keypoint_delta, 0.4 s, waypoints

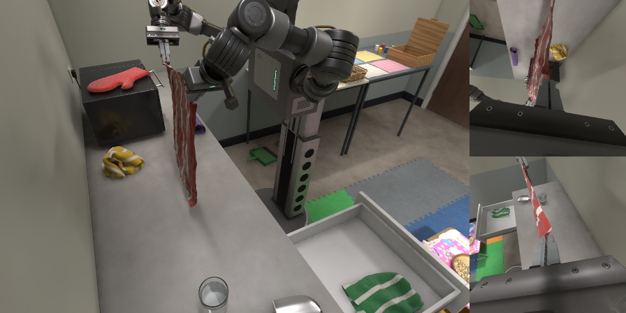R -237 343 956, 17 63 -76, -95 -11 -30, 2. L -110 343 687, -47 72 51, -82 -15 -55, 2. Camera 1739, 0 63 78, 100 0 0

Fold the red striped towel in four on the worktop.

R556502531499499500508500503 L553500528513503507506501501
